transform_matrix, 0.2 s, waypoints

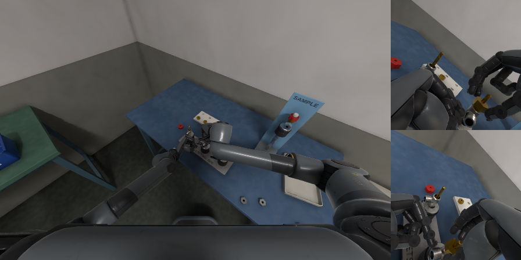R 513 -55 127, 1 2 -100, 99 17 1, 32, tips 17 22 123, 26 71 125, 6 71 125, -13 40 66. L 504 -21 86, 9 -96 -25, -100 -9 0, 0, tips 23 -44 81, 23 -47 124, 6 -44 75, -13 -40 67. Base. Head 0 52. Camera 125 1 697, 62 0 -79, 0 -100 0
right matrix: -0.171 0.985 0.009 0.513 0.985 0.171 0.016 -0.055 0.014 0.011 -1.000 0.127; gripper: 0.032; thumb: 0.017 0.022 0.123; index: 0.026 0.071 0.125; middle: 0.006 0.071 0.125; ring: -0.013 0.040 0.066
left matrix: 0.025 -0.996 0.087 0.504 -0.252 -0.091 -0.963 -0.021 0.967 0.002 -0.254 0.086; gripper: 0.000; thumb: 0.023 -0.044 0.081; index: 0.023 -0.047 0.124; middle: 0.006 -0.044 0.075; ring: -0.013 -0.040 0.067
base: 0.000 0.000 0.000
head: 0.000 0.907

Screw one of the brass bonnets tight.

right matrix: -0.586 0.810 0.003 0.513 0.810 0.586 0.009 -0.056 0.006 0.008 -1.000 0.128; ring: -0.013 0.041 0.066
left matrix: 0.025 -0.996 0.088 0.504 -0.247 -0.091 -0.965 -0.022 0.969 0.002 -0.248 0.085; thumb: 0.023 -0.044 0.080; index: 0.023 -0.046 0.124
head: -0.007 0.907
